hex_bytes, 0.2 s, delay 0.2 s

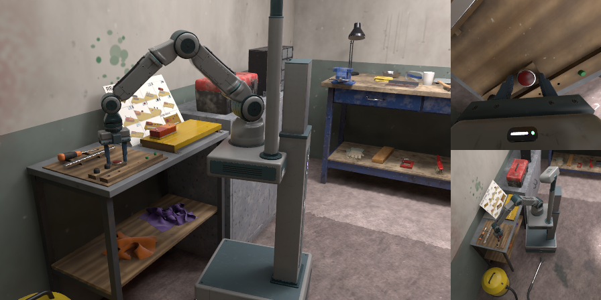R -423 543 1445, 1 100 0, 87 -1 49, 53. Base. Camera 1433, 0 33 94, 100 0 0

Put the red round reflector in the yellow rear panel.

7FF7FC8057FF8007E4E24800800800
